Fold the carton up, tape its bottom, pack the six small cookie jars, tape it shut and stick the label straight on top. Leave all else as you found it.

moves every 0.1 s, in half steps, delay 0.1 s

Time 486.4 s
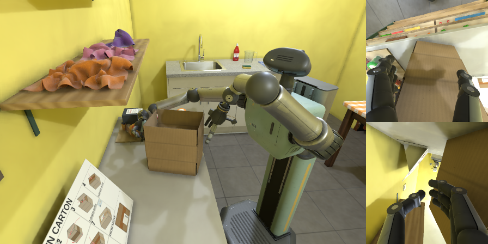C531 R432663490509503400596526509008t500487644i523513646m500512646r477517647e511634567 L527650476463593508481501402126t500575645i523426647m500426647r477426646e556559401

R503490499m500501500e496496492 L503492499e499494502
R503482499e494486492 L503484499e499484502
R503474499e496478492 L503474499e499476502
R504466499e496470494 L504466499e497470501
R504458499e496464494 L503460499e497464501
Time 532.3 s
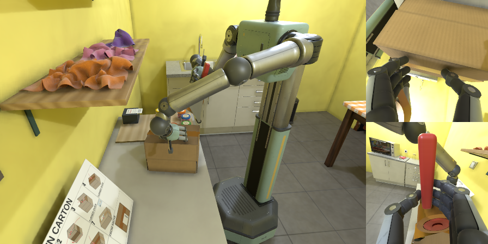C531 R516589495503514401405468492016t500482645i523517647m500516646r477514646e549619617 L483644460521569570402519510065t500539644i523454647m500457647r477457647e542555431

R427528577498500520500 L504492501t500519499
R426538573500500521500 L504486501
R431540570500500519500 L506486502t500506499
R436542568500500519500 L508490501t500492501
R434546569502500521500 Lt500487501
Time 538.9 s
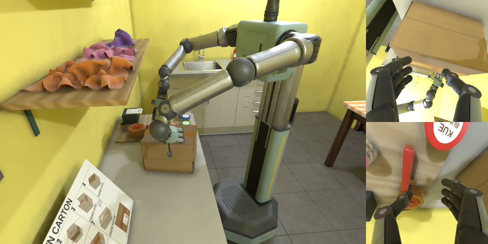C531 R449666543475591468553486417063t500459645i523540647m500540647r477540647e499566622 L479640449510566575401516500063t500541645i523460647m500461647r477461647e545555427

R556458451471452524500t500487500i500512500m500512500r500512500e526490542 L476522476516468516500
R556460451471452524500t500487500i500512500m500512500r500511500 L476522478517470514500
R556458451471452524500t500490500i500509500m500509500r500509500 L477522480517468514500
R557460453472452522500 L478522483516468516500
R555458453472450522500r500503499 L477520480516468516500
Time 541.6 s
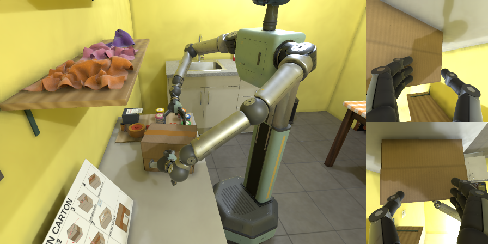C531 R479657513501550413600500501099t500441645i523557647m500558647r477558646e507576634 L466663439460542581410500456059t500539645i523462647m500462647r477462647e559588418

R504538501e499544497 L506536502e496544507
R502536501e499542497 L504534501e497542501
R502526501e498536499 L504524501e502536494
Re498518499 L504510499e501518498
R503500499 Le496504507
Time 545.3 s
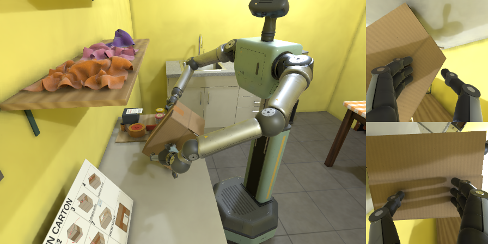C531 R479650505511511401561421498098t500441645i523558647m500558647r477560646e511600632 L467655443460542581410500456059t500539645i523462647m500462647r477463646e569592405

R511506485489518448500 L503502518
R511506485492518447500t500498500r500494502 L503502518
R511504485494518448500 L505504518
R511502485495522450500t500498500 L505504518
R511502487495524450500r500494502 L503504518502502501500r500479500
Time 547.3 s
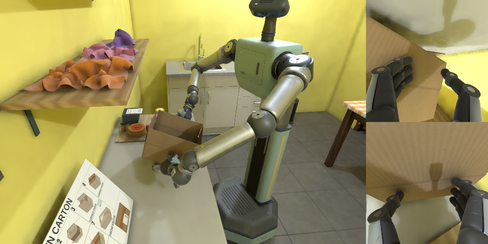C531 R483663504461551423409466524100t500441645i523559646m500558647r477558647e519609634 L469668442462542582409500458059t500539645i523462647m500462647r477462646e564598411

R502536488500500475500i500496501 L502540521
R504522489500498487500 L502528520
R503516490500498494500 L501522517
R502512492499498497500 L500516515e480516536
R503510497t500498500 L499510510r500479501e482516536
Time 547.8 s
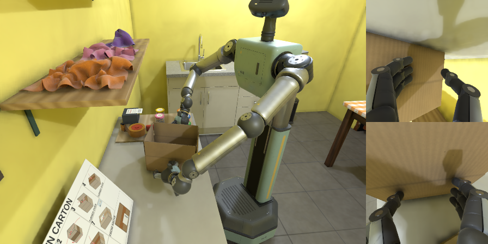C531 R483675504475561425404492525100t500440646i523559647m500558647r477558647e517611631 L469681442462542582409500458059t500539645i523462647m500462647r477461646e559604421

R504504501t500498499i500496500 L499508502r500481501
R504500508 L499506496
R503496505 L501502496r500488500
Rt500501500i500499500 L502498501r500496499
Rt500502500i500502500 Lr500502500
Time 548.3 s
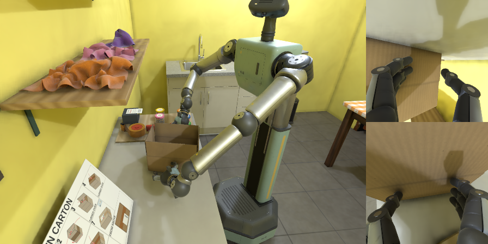C531 R483676506476561424403493524103t500438645i523555647m500558647r477558647e518610632 L469683441462542582409501458059t500539645i523462647m500462647r477446648e555607427

R502498501i500503500 Lr500505500
Rt500502500 Lr500509500
Lr500512499
Lr500512499
R503498503
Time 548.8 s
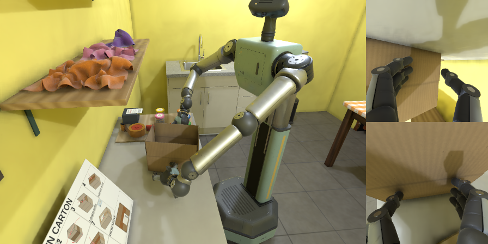C531 R483676506476561424403493524101t500439645i523558647m500558647r477558647e518610632 L468683441462542582409500458059t500539645i523462647m500462647r477453647e555607427

hold
Lr500502500
L506496502
R503500499
R503494509t500497501i500504500m500504500r500504500 L505488491
R507482532t500496501i500505500m500505500r500505500 L503476472501500503500e500498500
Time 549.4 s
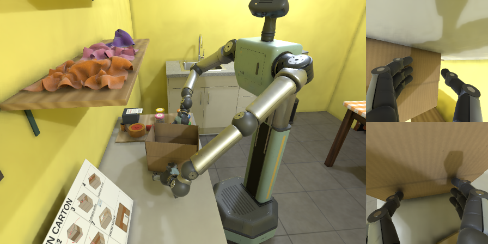C531 R483676506476561424403493524101t500440645i523558647m500558647r477558647e518610632 L468683441462543582409500458059t500539645i523462647m500462647r477461647e555607427

R508468547512490502500t500505500i500497500m500497500r500497500 L504472468e501500498
R510460547534472507500t500510500i500491500m500491500r500491500 L505484485e499500502
R507456544551458510500t500513500i500489500m500489500r500489500 Le499502504
R505458544556454509500t500509500i500490500m500490500r500490500 L504498501
R501460542555450511500t500505501i500498500m500499500r500498500
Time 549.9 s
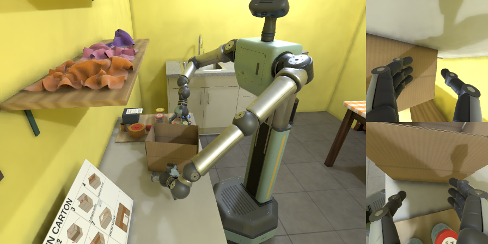C531 R485667519488578439401484499087t500447645i523552647m500552647r477552647e514599635 L468679436461542582409500458059t500539645i523462647m500462647r477462647e556606426

R502466540553446513500t500493500m500501500
R500472540548442513500t500496500i500498500m500498500r500498500e438460430
R495478536542438513500t500500499e444448434
R492486531536434512500t500506500m500496500e450438440
R490494526530432510500t500515500i500495500m500495500r500495500e458436447
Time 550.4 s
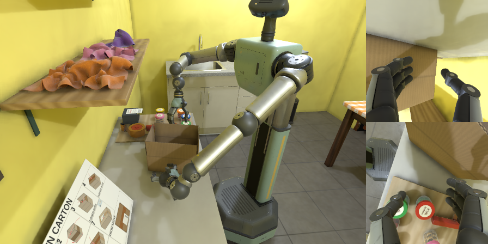C531 R484661529499596471416483449086t500445646i523548647m500549647r477548647e499588621 L468679435461542582409500458059t500539645i523462647m500462647r477462647e556606426

R486500523526432510500t500502500i500499500m500500499r500499500e465432451
R486502523522432509500t500500499i500499500m500499500r500499500e472434455
R486502525518430508500t500498499i500501500m500501500r500501500e479436460
R486506525515430507500e485440468
R486508525511428506500e490444472
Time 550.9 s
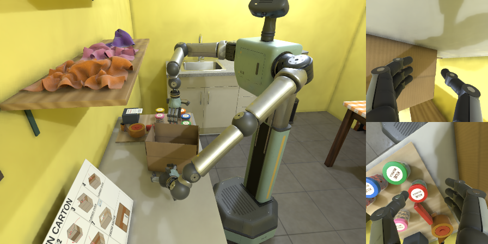C531 R481661536502600494466495406078t500451645i523546647m500547647r477546647e491570610 L468680435461542582409500458059t500539645i523462647m500462647r477462647e556606426

R485510527507428504500e496464486
R486512525503428503500e500486500
R487514527501428503500
R487514527499428502500
R488514525500428500500
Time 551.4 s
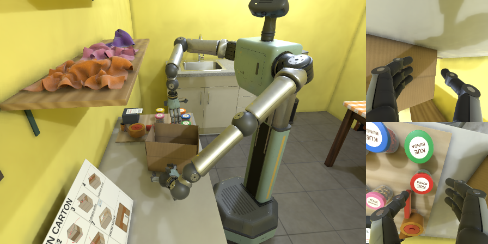C531 R476665544500600500540500408077t500452645i523546647m500547647r477546647e490562608 L468680435461542582409500458059t500539645i523462647m500462647r477462647e555606427

R489510520502444501500
R495502509500472500500
R501498503500492500500
R504498499
hold
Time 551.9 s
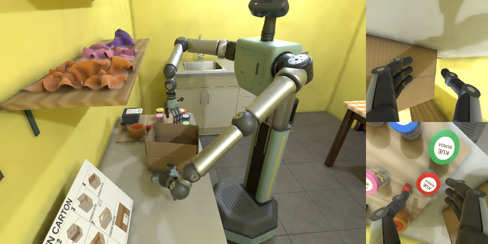C531 R473666547500600500567500426077t500452645i523546647m500547647r477546647e491562611 L468680435461542582409500458059t500539645i523462647m500462647r477462647e555606427

hold
hold
L509494505
hold
hold
hold
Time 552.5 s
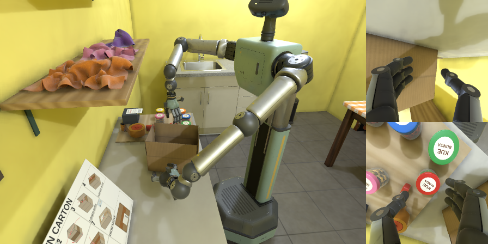C531 R474666547500600500567500426077t500452645i523546647m500547647r477546647e491562610 L468679436461542582409500458059t500539645i523462647m500462647r477462647e556605425

R505528497
R508556496
R505558497
R503544499499500502500
R502522501
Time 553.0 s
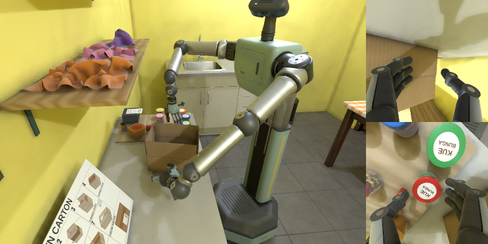C531 R475676546501600500567500426077t500452645i523546647m500547647r477546647e490567608 L468679436461542582409500458059t500539645i523462647m500462647r477462647e556605425

R504506501
hold
Rt500502500i500499500m500499500r500499500
Rt500505500i500495500m500495500r500495500
Rt500509500i500492500m500492500r500492500
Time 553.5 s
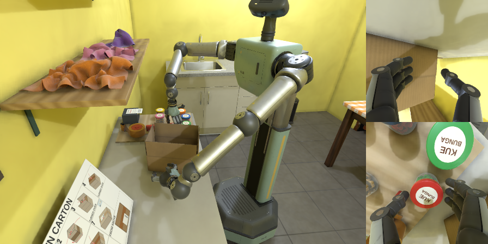C531 R475679546500600500567500426076t500452645i523546647m500547647r477546647e490569608 L468679436461542582409500458059t500539645i523462647m500462647r477462647e556605425

Rt500511500i500489500m500489500r500489500
Rt500501500i500499500m500499500r500499500
Rt500506500i500498500m500497500r500498500
Rt500511498i500497499m500494499r500497499
Rt500516498i500493499m500491499r500493499
Rt500513498
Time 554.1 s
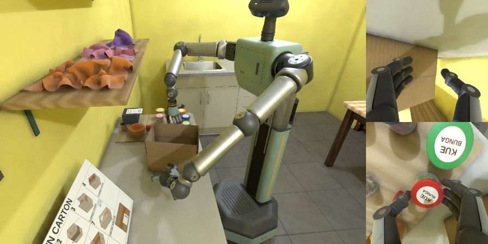C531 R474679546500600500567500426063t500460645i523538647m500541647r477538647e490569608 L468679436461542582409500458059t500539645i523462647m500462647r477462647e556605425

Rt500515497i500492499m500485498r500492499
Rm500484498
Rt500515497
hold
R502490501
R503454499500496500500
R501414496500490500500
R502398488500486500500
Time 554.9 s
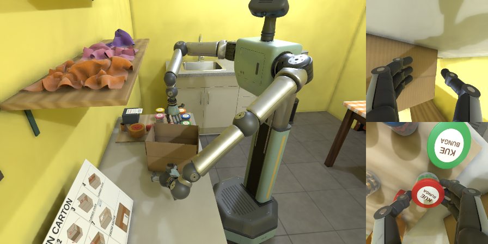C531 R474675546500600500568500427061t500462645i523534646m500541647r477534646e490567609 L468679436461542582409500458059t500539645i523462647m500462647r477462647e556605425

R500398475500482500500
R498410455502480501500e492446460
R493418437503480499500e489434438
R492424428501480498500e492434428
R492426426500480500500e499432426
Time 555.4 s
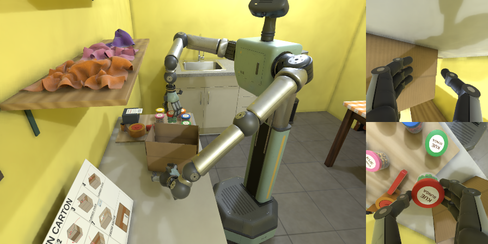C531 R473650537500600500579500439061t500462645i523534646m500541647r477534646e490552603 L468679436461542582409500458059t500539645i523462647m500462647r477462647e556605425

R494426427500480500500e502438421
R493430424500480500500
R490446419499480502500
R489462410499480502500
R489480404500480500500
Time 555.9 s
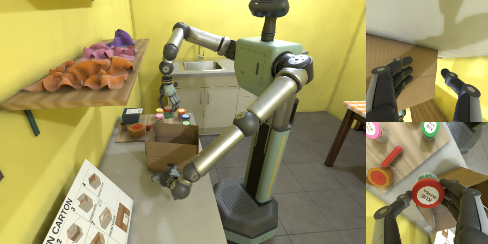C531 R471631515500600500589500455061t500462645i523534646m500541647r477534646e490538583 L468679435461542582409500458059t500539645i523462647m500462647r477462647e556605425

R489494398500480500500
R487500397499480502500
R486498399499480502500e528508381
R489498404499480502500e536510381
R489496402499480502500
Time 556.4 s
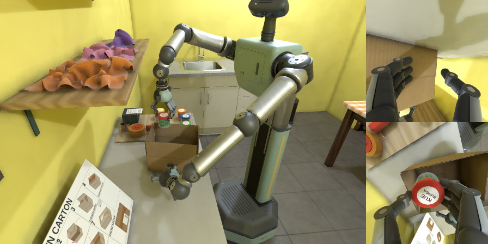C531 R467630488501600500596499472061t500462645i523534646m500541647r477534646e494538554 L468680435461542582409500458059t500539645i523462647m500462647r477462647e556605425

R489498417499482502500
R491498436499486502500
R496498467
R500496494
hold
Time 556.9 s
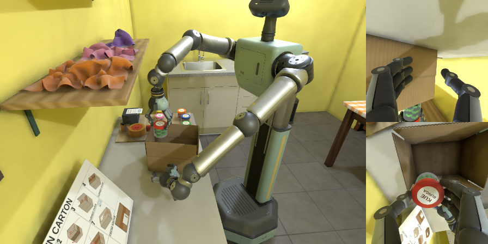C531 R465630467501600501599499486061t500462645i523534646m500541647r477534646e505543530 L468680435461541582409500458059t500539645i523462647m500462647r477462647e556605425

R502498507499500502500
hold
hold
hold
hold
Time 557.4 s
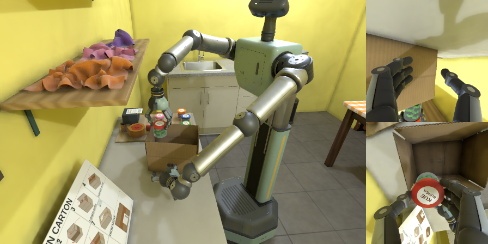C531 R465630467500600501599500486061t500462645i523534646m500541647r477534646e505543530 L468679435461542582409500458059t500539645i523462647m500462647r477462647e556605425

R501498509
hold
R502498507
hold
hold
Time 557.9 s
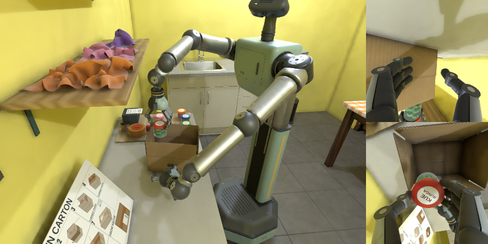C531 R465630467500600501599500486061t500462645i523534646m500541647r477534646e505543530 L468679435461542582409500458059t500539645i523462647m500462647r477462647e556605425

R508536507
R510576509498502499500
R508594509
R503592505
R503592503
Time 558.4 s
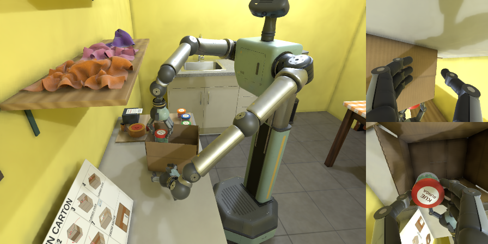C531 R465646468500600500599500485061t500462645i523534646m500541647r477534646e502550532 L468679435461542582409500458059t500539645i523462647m500462647r477462647e556605425

R506590502
R505590504
R501584503
R501574504
R503556503
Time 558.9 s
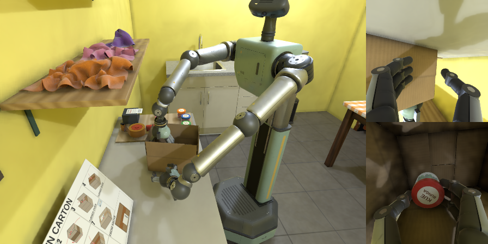C531 R466669468500600500599500485061t500462645i523534646m500541647r477534646e503567528 L468679435461542582409500458059t500539645i523462647m500462647r477462647e556605425

R503540505499500502500
R503530503t500512498i500495499m500489499r500495499
R503514505t500504500i500498500m500496500r500498500
R503502505t500499500i500501500m500501500r500501500
hold
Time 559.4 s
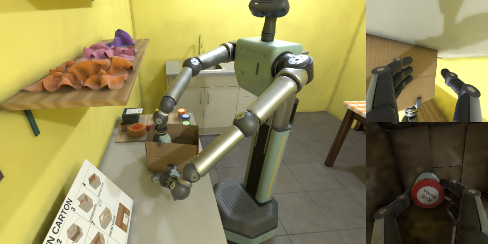C531 R466680468500600500599500485063t500461645i523534646m500541647r477534646e505576525 L468679435461542582409500458059t500539645i523462647m500462647r477462647e556605425

Ri500501500m500501500r500501500
Rt500499500i500501500m500501500r500501500
Rt500497500i500504500m500503500r500503500
Rt500494500i500508500m500505500r500508500
Rt500495500m500504500r500507500
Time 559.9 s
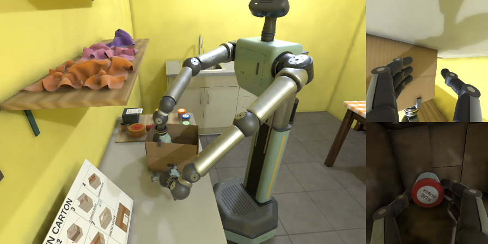C531 R465680468500600500599500485066t500459645i523536646m500543647r477536646e505576525 L468679435461542582409500458059t500539645i523462647m500462647r477462647e556605425

Rt500497500m500502500
Rm500499500
Rm500498500
Rm500497500
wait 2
R503452505
R503406505
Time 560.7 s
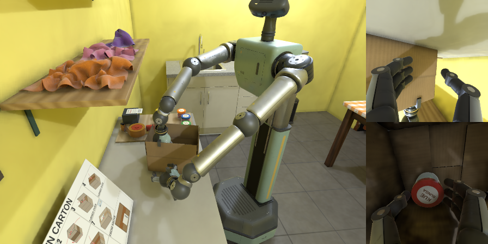C531 R465680468500600500599500485071t500455645i523543646m500544647r477543646e505576525 L468679435461542582409500458059t500539645i523462647m500462647r477462647e556605425

R502386507
R506390506
R503392505
R504392508t500498500i500502500m500501500r500502500
R512410533t500496500i500504500m500503500r500504500
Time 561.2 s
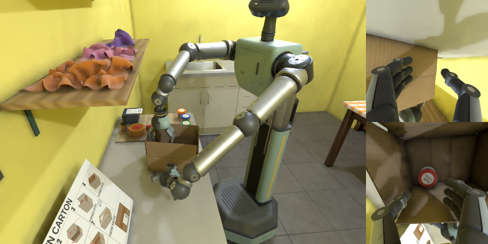C531 R466652468499600500599501485071t500455645i523543646m500544647r477543646e501556531 L468679435461541582409500458059t500539645i523462647m500462647r477462647e556605425

R520434563501502498500
R526462590
R532490603
R535500606
R535502606
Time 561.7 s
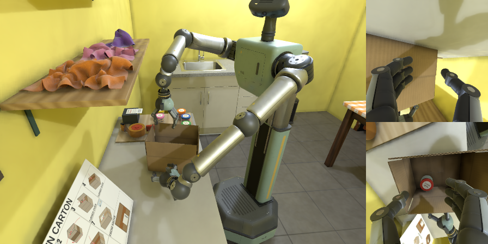C531 R470637483499600500599501485077t500452645i523547646m500546647r477546646e493544554 L468679435461541582409500458059t500539645i523462647m500462647r477462647e556605425

R535502606501500498500
R536502604
R534506603
R535516601501500498500e502506591
R535534593e504516579
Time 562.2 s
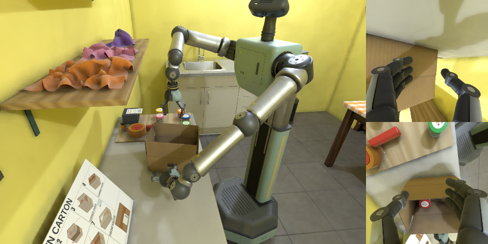C531 R479638514499600500599501485077t500452645i523547646m500547647r477547646e489543584 L468679435461542582409500458059t500539645i523462647m500462647r477462647e556605425

R538552586501500498500e504530573
R538564579e505536564
R536566577
R541566576
R542562572
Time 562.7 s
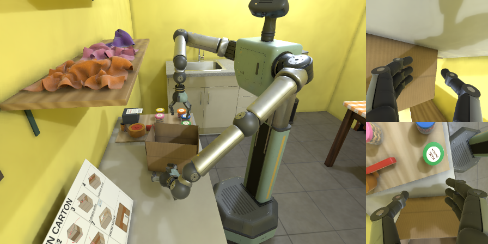C531 R487651535499600500599500485077t500452645i523547646m500547647r477547646e490550604 L468679435461542582409500458059t500539645i523462647m500462647r477462647e556605425

R541556568
R536546558
R521526532
R507508511
hold
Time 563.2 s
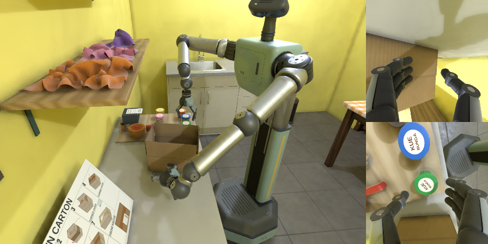C531 R497666553500600500599500485077t500452645i523547646m500547647r477547646e494559617 L468679436461542582409500458059t500539645i523462647m500462647r477462647e556605425

R503498499
hold
hold
R503498499
R501498496
